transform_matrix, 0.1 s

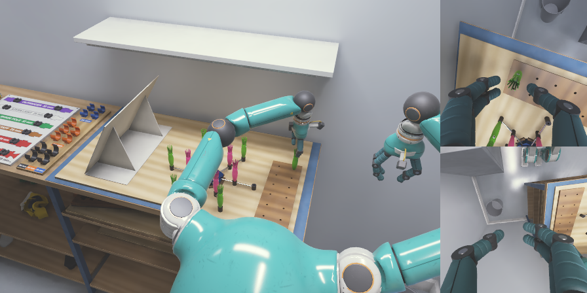R 359 -272 327, 16 1 -99, 0 100 1, 31, tips 0 -25 145, 12 24 147, -12 23 147. L 638 21 138, 20 2 -98, -92 -33 -20, 43, tips 0 31 146, 12 -30 147, -12 -29 147. Base. Camera -486 -124 975, 74 30 -60, 38 -92 0
right matrix: -0.987 -0.001 0.159 0.359 0.000 1.000 0.006 -0.272 -0.159 0.006 -0.987 0.327; gripper: 0.031; thumb: 0.000 -0.025 0.145; index: 0.012 0.024 0.147; middle: -0.012 0.023 0.147
left matrix: 0.322 -0.925 0.202 0.638 -0.945 -0.325 0.017 0.021 0.050 -0.197 -0.979 0.138; gripper: 0.043; thumb: 0.000 0.031 0.146; index: 0.012 -0.030 0.147; middle: -0.012 -0.029 0.147
base: 0.000 0.000 0.000

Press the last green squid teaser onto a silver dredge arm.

right thumb: 0.000 -0.024 0.146
left matrix: 0.323 -0.930 0.175 0.638 -0.945 -0.326 0.015 0.021 0.043 -0.171 -0.984 0.123; gripper: 0.035; thumb: 0.000 0.026 0.146; index: 0.012 -0.025 0.147; middle: -0.012 -0.024 0.147
